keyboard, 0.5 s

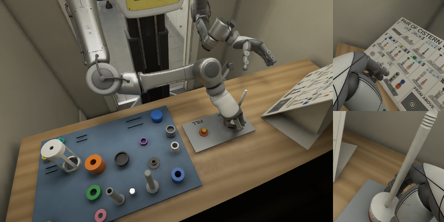R 237 563 391, 29 95 12, 40 0 -92, 62, tips 12 12 134, 26 90 136, 7 90 135, -11 44 71. L 375 467 602, 23 46 -86, -97 0 -26, 104, tips 9 10 133, 25 -112 135, 6 -113 135, -11 -113 131. Base. Camera 600, -3 79 61, 100 3 0

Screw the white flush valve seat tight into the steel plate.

R> q48
